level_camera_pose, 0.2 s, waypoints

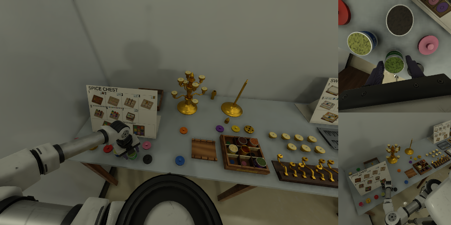R -202 653 287, 1 100 0, 79 0 61, 56. Base. Head 0 48. Camera 697, 0 74 67, 100 0 0
R450663322501600500579500561056 B500500500 E500500

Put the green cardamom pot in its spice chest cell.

R450663322501600500579500561016 E501501
